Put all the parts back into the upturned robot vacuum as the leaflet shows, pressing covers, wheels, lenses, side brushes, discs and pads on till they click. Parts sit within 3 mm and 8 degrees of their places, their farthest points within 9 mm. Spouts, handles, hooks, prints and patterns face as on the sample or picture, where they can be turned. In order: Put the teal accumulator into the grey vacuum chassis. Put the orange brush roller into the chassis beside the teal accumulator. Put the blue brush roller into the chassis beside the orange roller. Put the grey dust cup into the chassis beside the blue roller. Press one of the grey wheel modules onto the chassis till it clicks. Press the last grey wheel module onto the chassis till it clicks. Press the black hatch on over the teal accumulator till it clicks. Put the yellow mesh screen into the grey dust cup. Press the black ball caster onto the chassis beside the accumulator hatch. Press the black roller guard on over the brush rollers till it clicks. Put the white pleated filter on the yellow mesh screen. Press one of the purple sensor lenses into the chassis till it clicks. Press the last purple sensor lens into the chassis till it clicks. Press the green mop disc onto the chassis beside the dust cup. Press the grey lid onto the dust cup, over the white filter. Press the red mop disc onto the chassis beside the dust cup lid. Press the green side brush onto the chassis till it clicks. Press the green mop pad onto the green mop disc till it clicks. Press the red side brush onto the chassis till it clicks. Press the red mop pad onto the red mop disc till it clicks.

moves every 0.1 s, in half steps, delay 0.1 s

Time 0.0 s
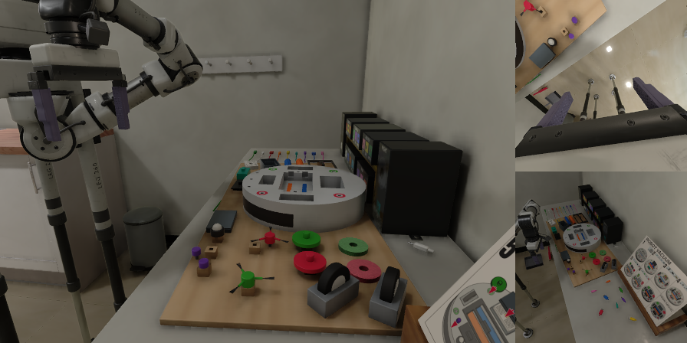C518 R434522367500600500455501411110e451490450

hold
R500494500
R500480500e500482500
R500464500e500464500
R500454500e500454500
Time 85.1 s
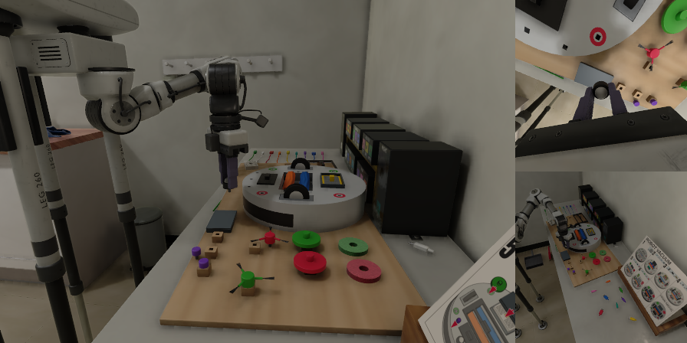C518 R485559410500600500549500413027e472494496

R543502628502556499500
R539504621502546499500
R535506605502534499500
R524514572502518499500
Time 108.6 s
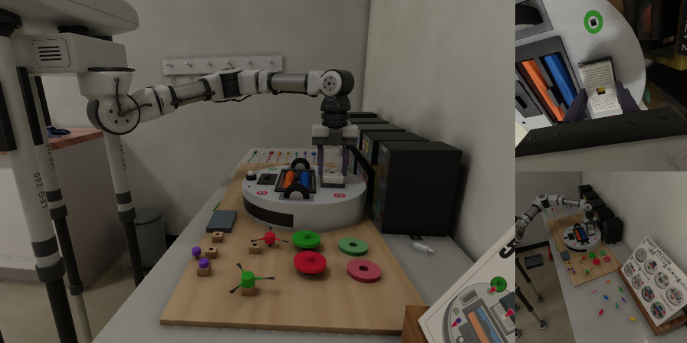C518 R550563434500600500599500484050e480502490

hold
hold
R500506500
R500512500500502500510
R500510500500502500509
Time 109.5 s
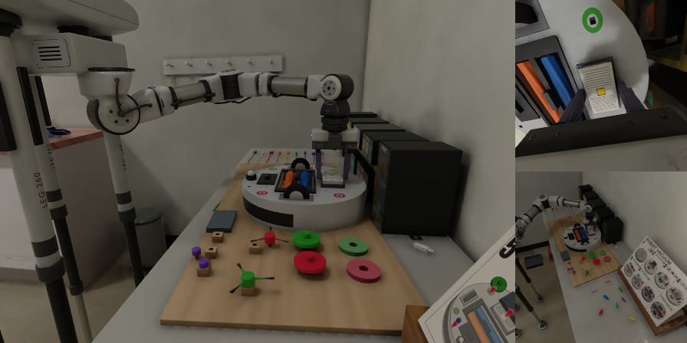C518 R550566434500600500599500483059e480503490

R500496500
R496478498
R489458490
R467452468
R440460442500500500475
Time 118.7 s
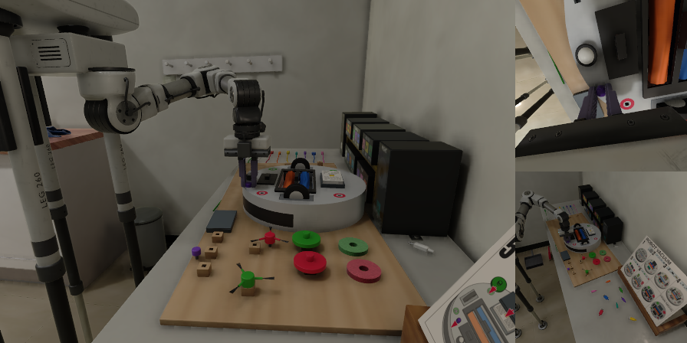C518 R494568428500600501599500483016e459499509

hold
R500496500
R500480500
R498464492500504500500
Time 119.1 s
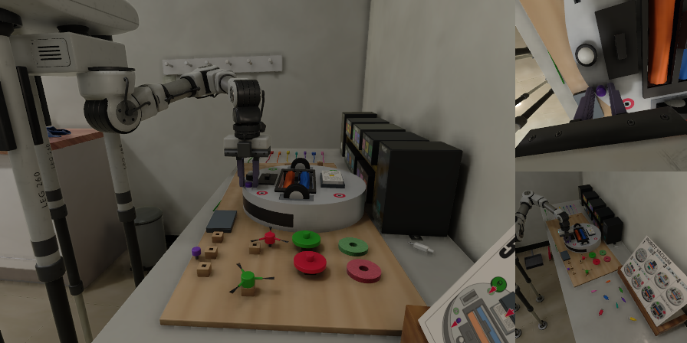C518 R494567428500600501599500483025e459499509

R483468459500522500500
R467482424500544500509
R457496404500564500500
R456500398500576500500
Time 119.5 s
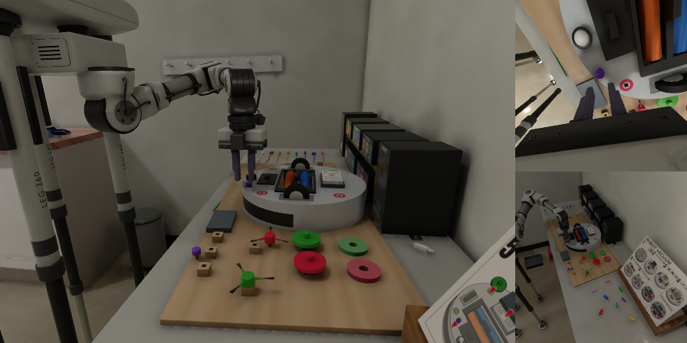C518 R491561420500600501595500468025e464496504

R455500401500580500500
R457500404498582501500
R457500404498582501500
R457502400500580500500
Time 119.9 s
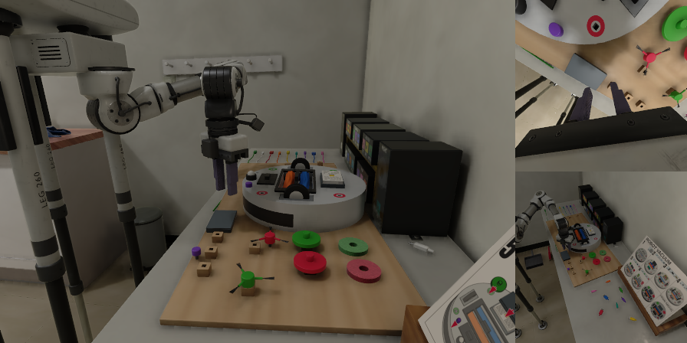C518 R482561399500600501562500422034e480497488

R455504397500572500500
R456512398500558500500
R466538427498534501500
R483560459
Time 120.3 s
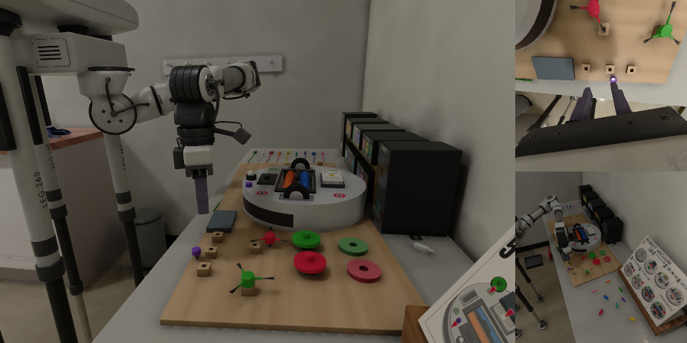C518 R473562378500600501515501401034e492499464

R494558485
R498540497
R500518500
R501506502500500500500
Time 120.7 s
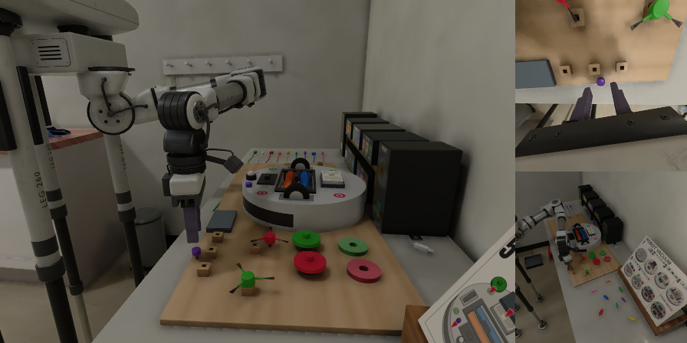C518 R471573372500600500509500400034e495504457

hold
R500500500
hold
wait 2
R500512500
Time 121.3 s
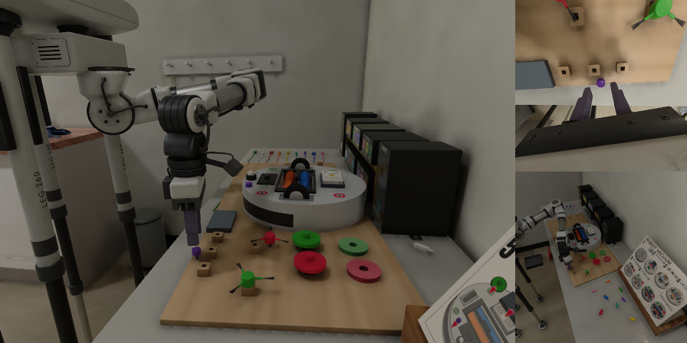C518 R471574372500600500509500400034e495504457

R498524501
R497530499
R499526498
R500520500
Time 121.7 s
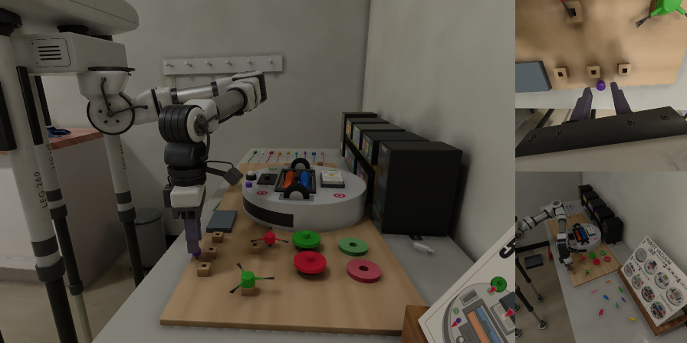C518 R470578372500600500509500400034e496506457

R501516502
R500510500
R500504500
hold
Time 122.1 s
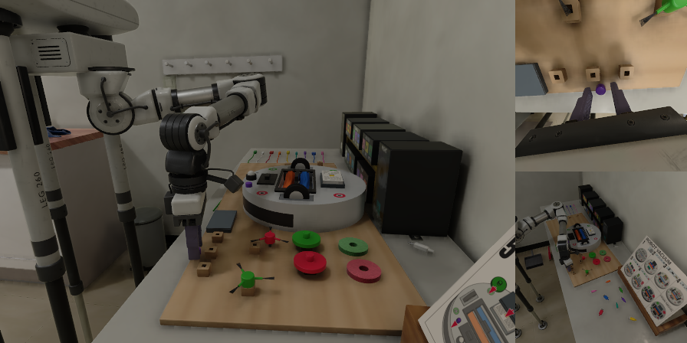C518 R470581372500600500509500400034e496508457

R500500500500500500466
hold
hold
hold
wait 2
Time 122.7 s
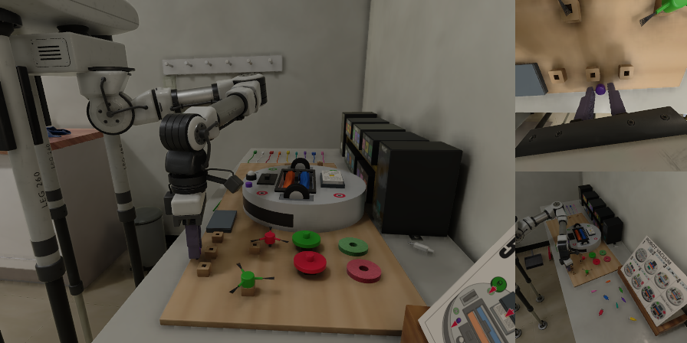C518 R470581372500600500509500400018e496508456

hold
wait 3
R500486500
R501468502
R501448506
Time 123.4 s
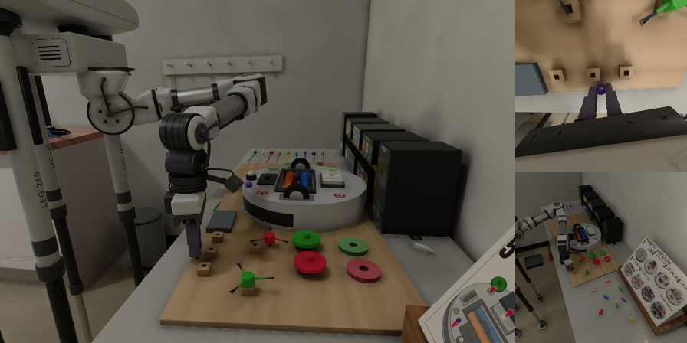C518 R470580372500600500509500400016e496507457

R504430511
R510414529500504500500e482466541
R518406550500506500500e473470565
R526418575500508500500
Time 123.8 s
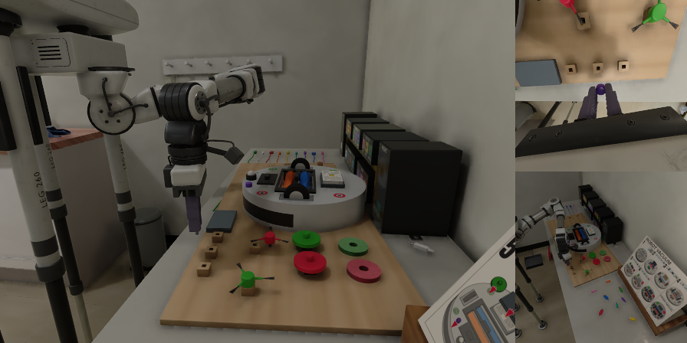C518 R471566375500600500508500400016e493501462

R533440594500510500500
R537466609501510502500
R540484614503510501500
R541494615503512501500
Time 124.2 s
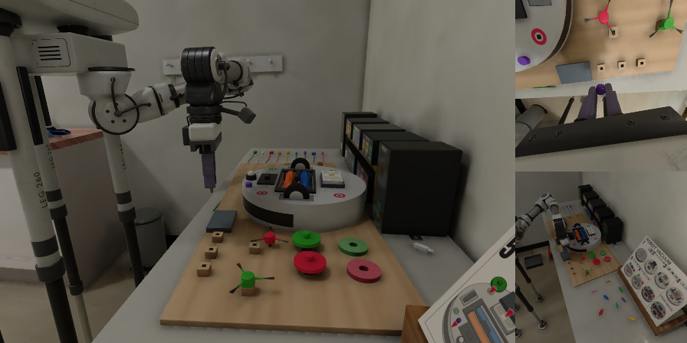C518 R477553394500600500502500400016e483499483

R541500615500512500500
R542500617500512500500
R542500617502512499500
R541500615502510499500e405500568
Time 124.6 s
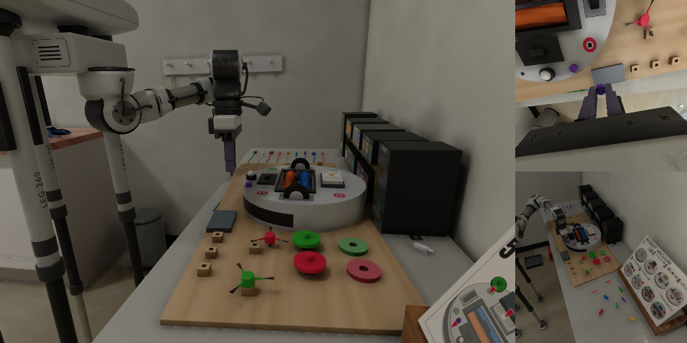C518 R486552418499600500493500400016e466506505

R541502615502510499500e405486556
R541502615502510499500e415500546
R540510611500508500500e427522538
R534528596
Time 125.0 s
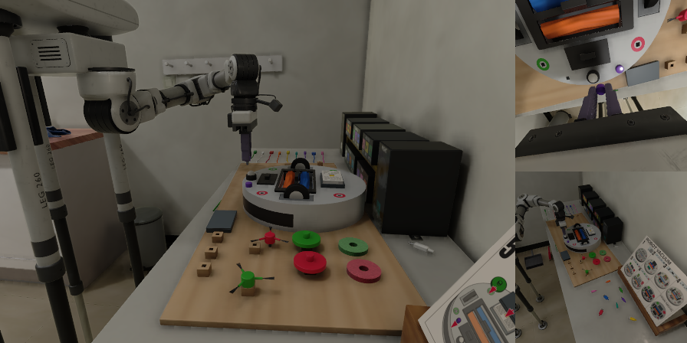C518 R494552442500600500486500401016e447507517

R527544572502502499500
R515546540
R505536513
R501520502
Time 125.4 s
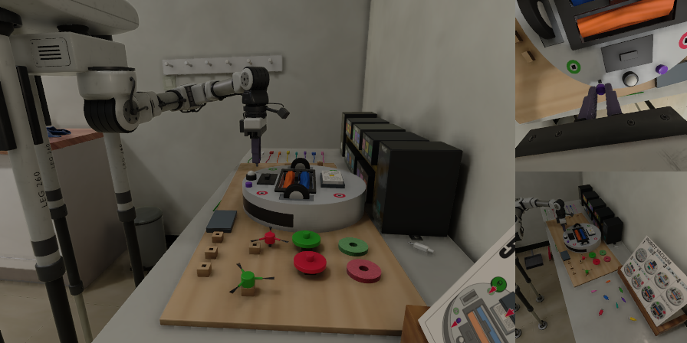C518 R499560458500600500484500401016e438513522

hold
hold
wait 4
R499502498
R497506499
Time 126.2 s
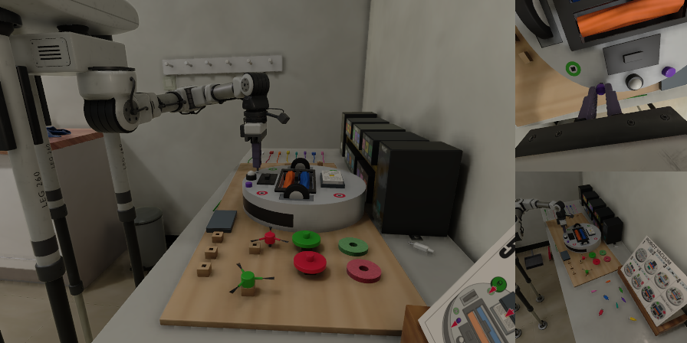C518 R499562458500600500484500401016e438515522

R498510501
R500512500
hold
hold
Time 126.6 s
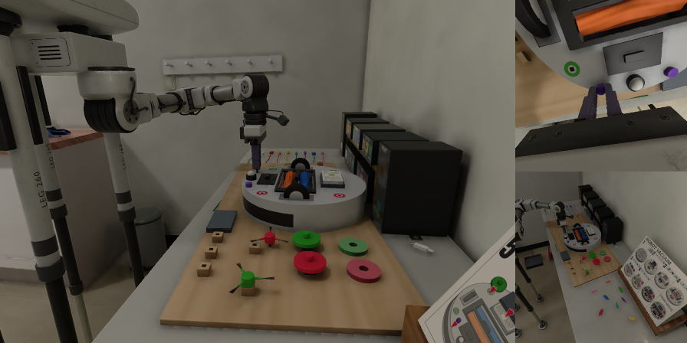C518 R499564458500600500484500401016e437516522

R500500500
hold
R500502500
R500510500
R500518500
R500520500
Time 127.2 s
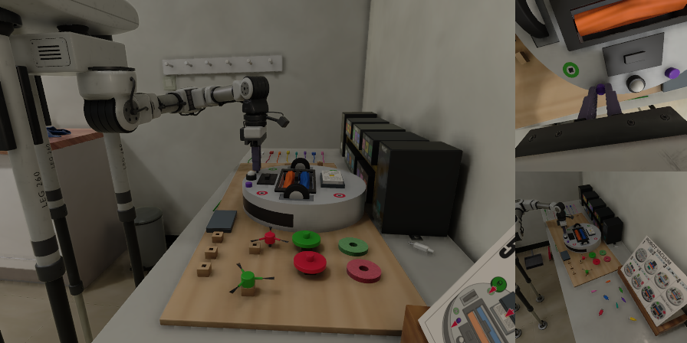C518 R499565458500600500484500401016e438516522

R500520500
R500528500
R500534500
hold
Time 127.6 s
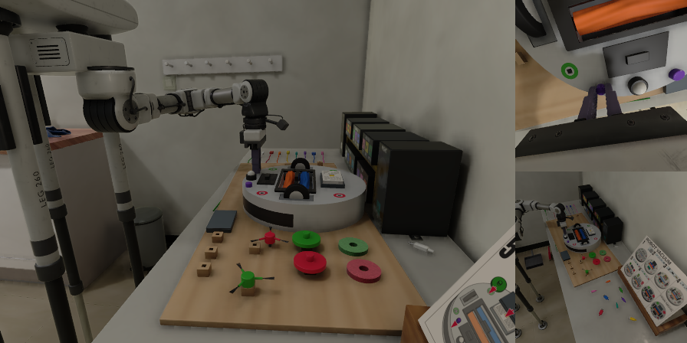C518 R499567458501600500484501401016e437517522

R500534500
hold
hold
R500518500
R500504500500500504510
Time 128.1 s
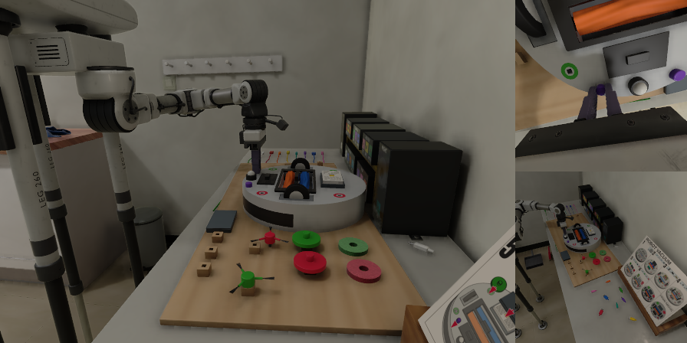C518 R499567458501600501484501401016e437517522

R500502500499500503509
hold
R500500500
R502496499
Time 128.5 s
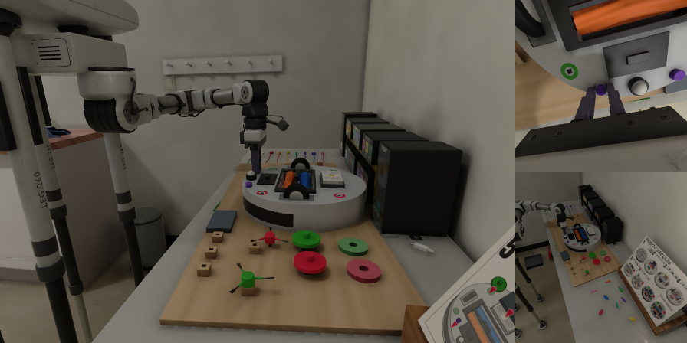C518 R499567458500600500484500401025e437517522

R501476497
R503454489
R513438462
R524438427500500500505
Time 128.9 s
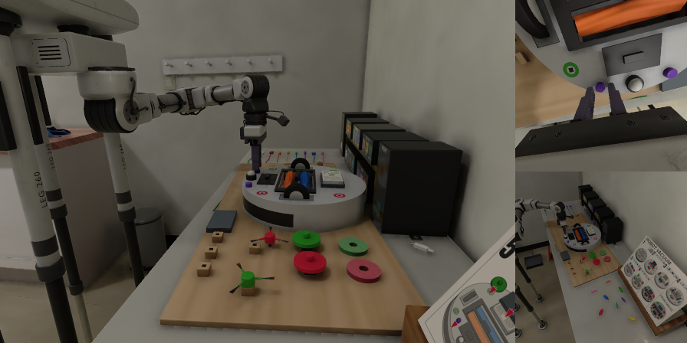C518 R499562457500600500484500401025e438514522

R533458399
R538484384
R540498379
R540500376
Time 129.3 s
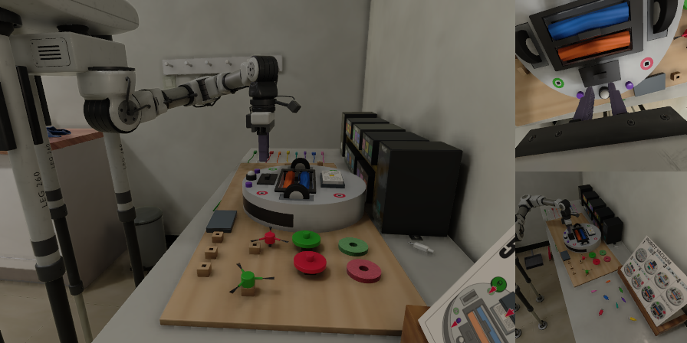C518 R506553438500600500484500401030e457507512

R540500376
R540500376
R540502379
R540504379
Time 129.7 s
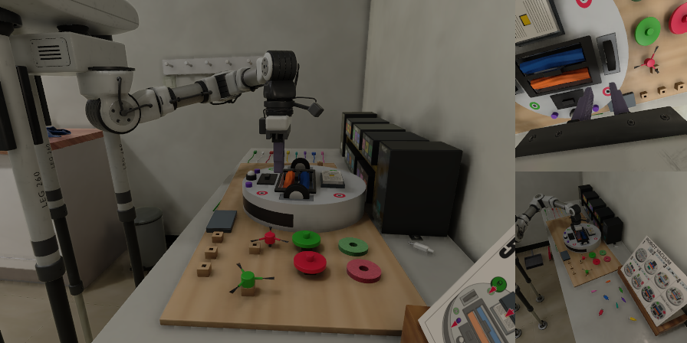C518 R514553413499600501484501401030e478504493

R539518381
R537536390
R528564418
R520582451
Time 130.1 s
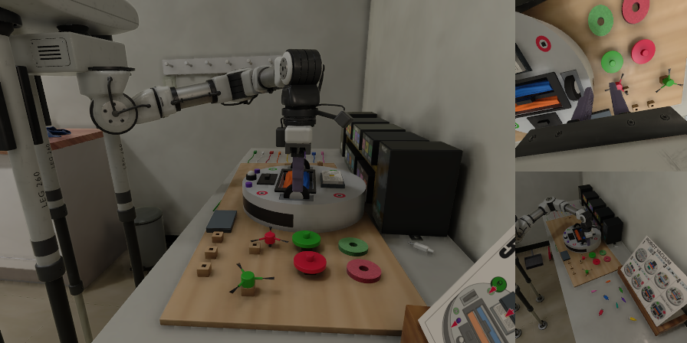C518 R523557388499600501484501401030e491504471

R511572479
R503548493
R500524500
hold
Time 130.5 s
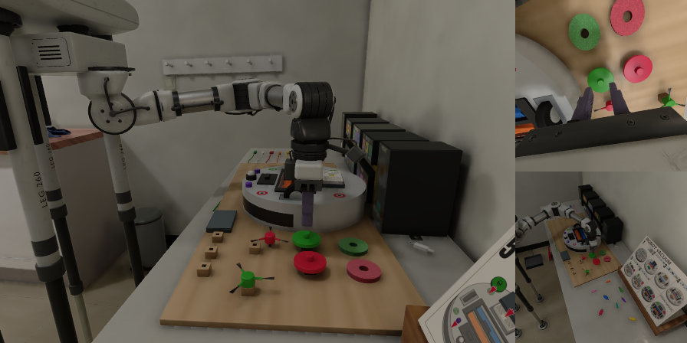C518 R525571381500600501484500401030e494511465

hold
hold
hold
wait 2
R500516500
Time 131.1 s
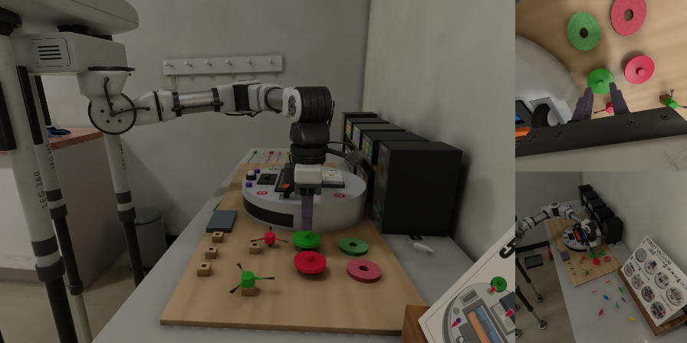C518 R525572381500600500484500401030e494512465

R498532501
R498536501
R501528502
R500516500
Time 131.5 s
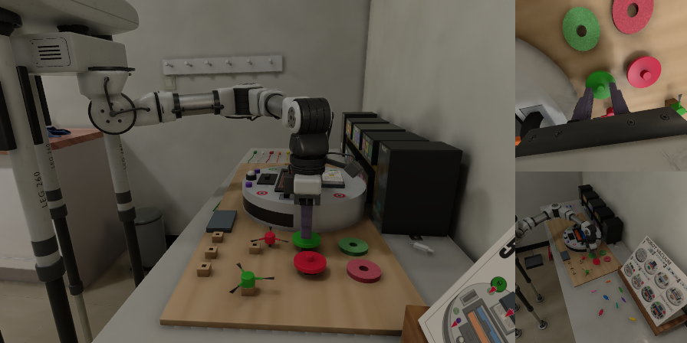C518 R525577381500600500484500401030e494514465

hold
R500500500
R500500500500500500470
hold
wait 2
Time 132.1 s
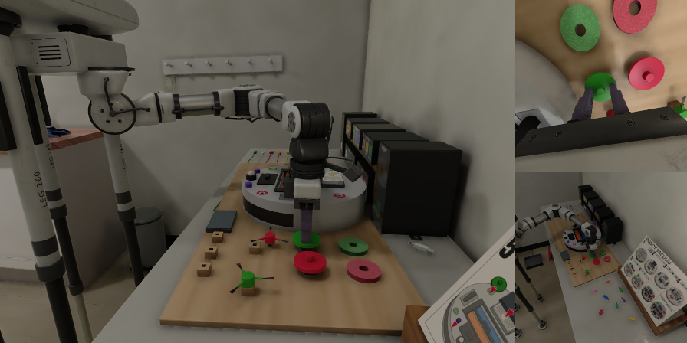C518 R525579381500600500484500401030e494515465

hold
hold
hold
hold
R501484502
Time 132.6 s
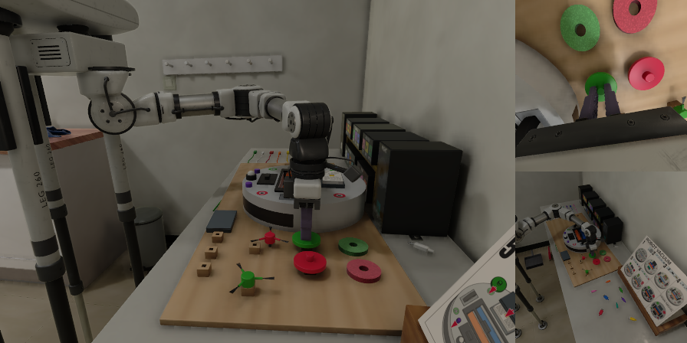C518 R525579381500600500484500401013e494515465

R501466502
R503444505
R505426513
R514410536e489464521
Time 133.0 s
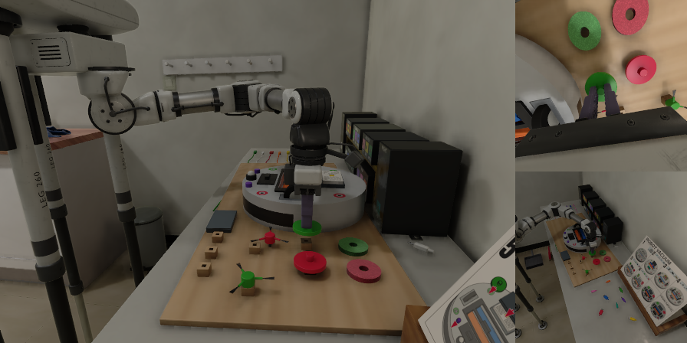C518 R526570382500600500484500401013e494512465

R525406557
R535424582
R541450601
R548474611
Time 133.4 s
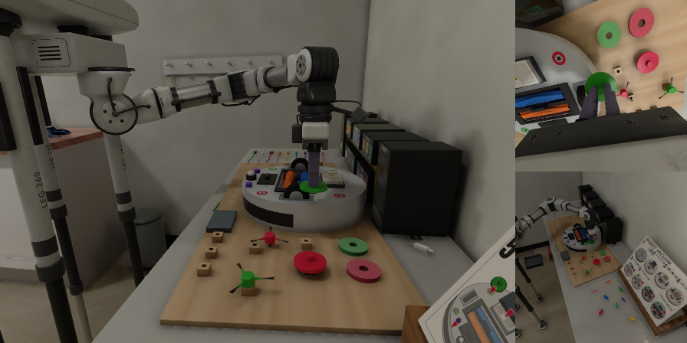C518 R531553396500600500484500401013e490504473

R548490616
R549498618
R549500618
R551500616
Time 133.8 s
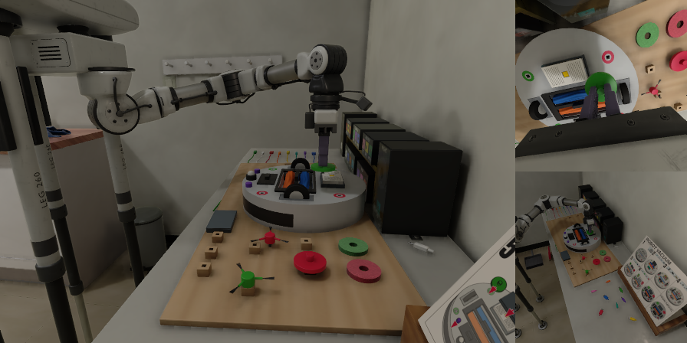C518 R541551420499600500484500401013e483504485

R551502616
R549502618
R546508612
R541526597
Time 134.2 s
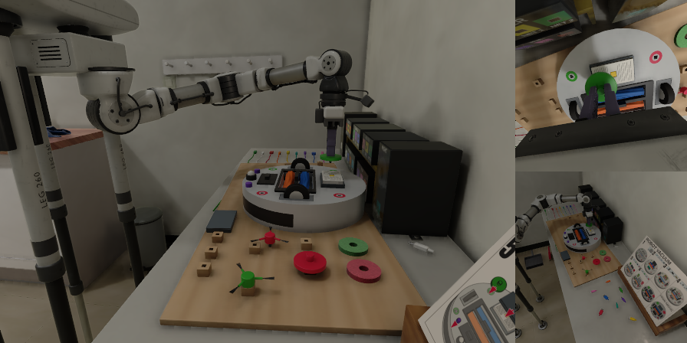C518 R551551445499600500484500401013e478505493

R533544576
R519546544
R507536516
R501520502
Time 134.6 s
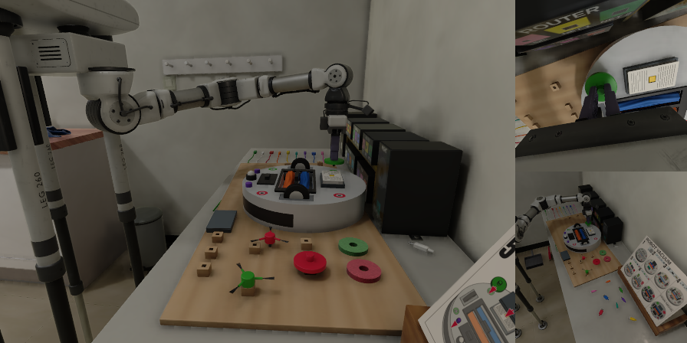C518 R557559458499600500484500401013e476509496

R499508498
hold
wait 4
R500502500
R500506500
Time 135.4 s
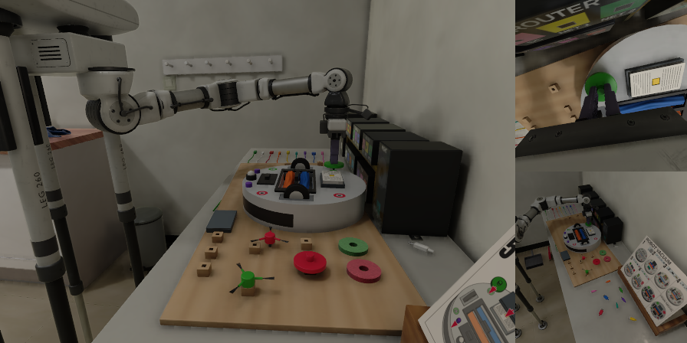C518 R556561458499600500484500401013e476510496

R500510500
R500512500
hold
hold
